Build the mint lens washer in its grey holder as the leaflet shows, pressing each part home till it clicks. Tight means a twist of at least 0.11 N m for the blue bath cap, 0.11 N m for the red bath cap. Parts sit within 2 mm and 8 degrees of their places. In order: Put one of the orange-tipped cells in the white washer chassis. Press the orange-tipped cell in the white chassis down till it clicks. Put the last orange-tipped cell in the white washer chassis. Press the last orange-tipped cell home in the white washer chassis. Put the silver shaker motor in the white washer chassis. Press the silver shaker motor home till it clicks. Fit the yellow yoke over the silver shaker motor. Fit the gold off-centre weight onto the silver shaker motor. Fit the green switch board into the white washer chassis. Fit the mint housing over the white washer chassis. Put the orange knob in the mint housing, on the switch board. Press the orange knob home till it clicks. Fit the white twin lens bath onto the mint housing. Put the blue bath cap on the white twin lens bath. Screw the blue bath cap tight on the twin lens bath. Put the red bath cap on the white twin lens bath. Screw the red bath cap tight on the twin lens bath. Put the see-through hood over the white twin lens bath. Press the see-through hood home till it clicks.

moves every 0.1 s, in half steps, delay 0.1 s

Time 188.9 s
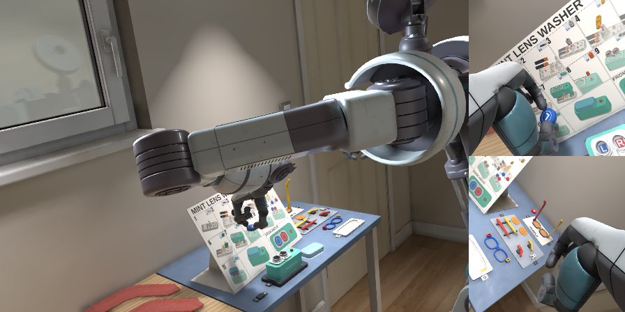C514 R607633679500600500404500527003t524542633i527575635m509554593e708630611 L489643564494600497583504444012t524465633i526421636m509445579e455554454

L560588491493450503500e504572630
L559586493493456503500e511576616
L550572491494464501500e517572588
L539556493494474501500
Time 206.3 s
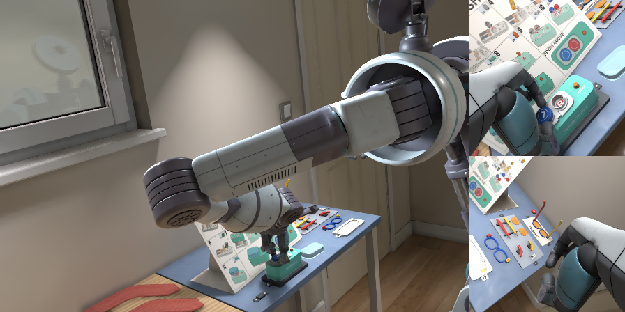C514 R607633679500600500404500527003t524542633i527575635m509554593e708630611 L505672566497600500546501411016t525467633i526416635m509445588e457572458

L503502500503388502500i500499500m500500502e518580606
L503500500500396503500t500499501i500501501m500500505e522570604
L503498502499434504500t500496500i500500501
L503500500498474503500t499495500
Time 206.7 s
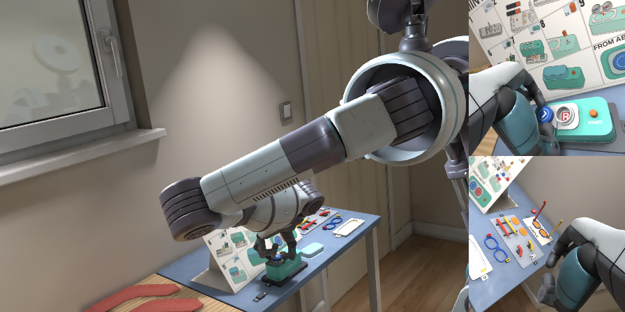C514 R607633679500600500404500527003t524542633i527575635m509554593e708630611 L505672565498600501597502477018t525469633i526415635m509446591e460587475

hold
L498498499499508502500i500500499
L499500502499546502500t500503500i500501499e484460471
L498500503497588500500t500500499i500505498m500500498
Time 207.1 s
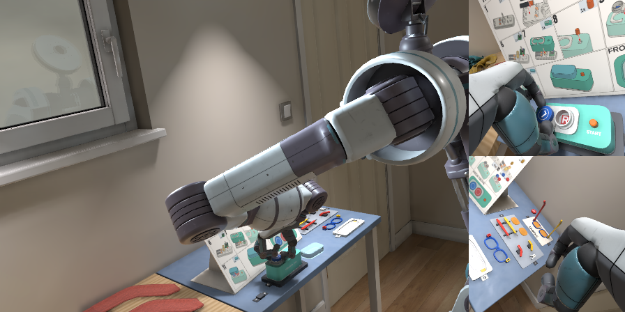C514 R607633679500600500404500527003t524542633i527575635m509554593e708630611 L505671565497600500599503487014t524464633i526415636m509445593e461590478

L497500500497610500500t501497498i501507498m500501496e475410411
L497498498498612499500t501493498i501508498
L498498499498612499500m500500496e488410413
L499498502498608496500m500500497
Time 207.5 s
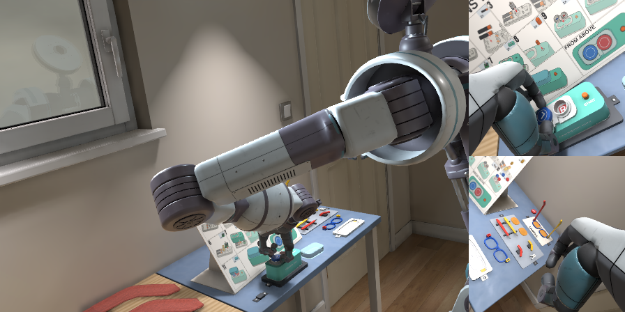C514 R607633679500600500404500527003t524542633i527575635m509554593e708630611 L505672566496600499568502427012t525465632i526419634m509446590e457575464

L499498502500576497500t500498499i501503499m500500499
Lt500501500i500500499m500500502e497470483
Li500499500
L500498500500496497500t500501500m500500502
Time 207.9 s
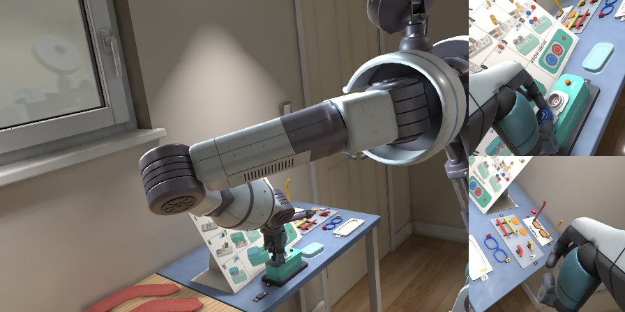C514 R607633679500600500404500527003t524542633i527575635m509554593e708630611 L505672566495600500522501402013t525465633i526418635m509446588e456563456

L501500498501464498500t500502500i500499500
L501500498503424500500t500502500i500499499e507564525
L502502497503398500500t500502499e508582555
L501500498504390501500t500500499i500499500e511586581
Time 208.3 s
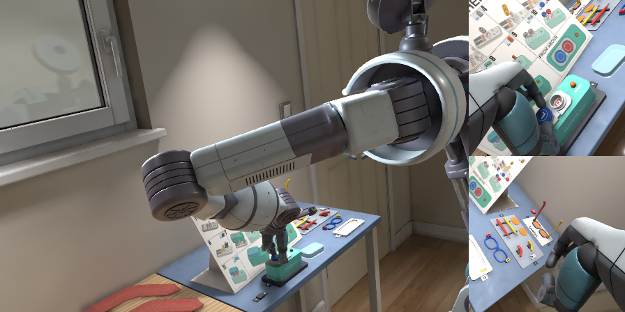C514 R607633679500600500404500527003t524542633i527575635m509554593e708630611 L505672566497600500546501411016t525467633i526416634m509446590e456568458

L503502500503386502500
L503500500500384503500t499501501i499498501m500500503e527596600
L504500498500412503500t499498501
L503500500499458504500t499496501i500499501
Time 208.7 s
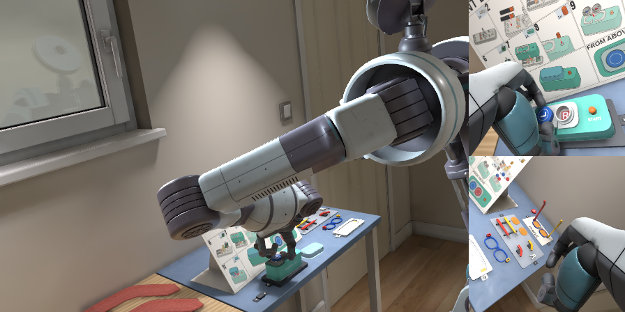C514 R607633679500600500404500527003t524542633i527575635m509554593e708630611 L505672565498600501596502471017t525468632i526415634m509446591e460586474

hold
Lt500497500
L500500500497530500500t500498500e489472485
L499500502497574500500t500502499i500502499e477436449
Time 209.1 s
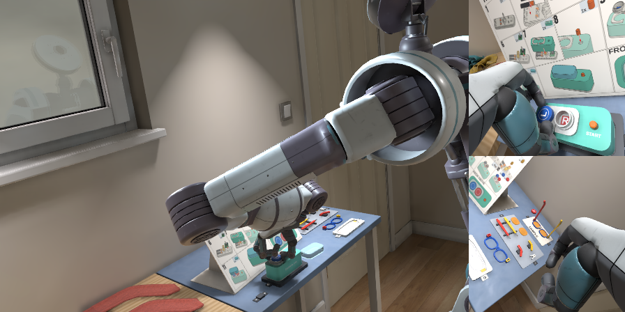C514 R607633679500600500404500527003t524542633i527575635m509554593e708630611 L505671565497600500599503489014t524464633i526414635m509446593e462591479

L497498500497604500500t500499499i500505498m500500497
L497500498498612499500t501496498i501507498m500501496e479410405
L498498499498612499500t501494498i501507498
L499498502497612498500t500493498i501507498m500500496e490410424
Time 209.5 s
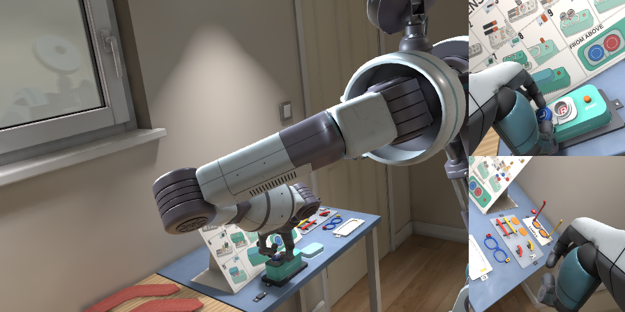C514 R607633679500600500404500527003t524542633i527575635m509554593e708630611 L505672566496600499574503433012t525464632i526417634m509446590e457577466

L499498502498592496500t500496499i501503499m500500499
L499498502501550496500t500500499i500500499m500500501
Lt500501500i500499500m500500503
Lt500501500i500499500
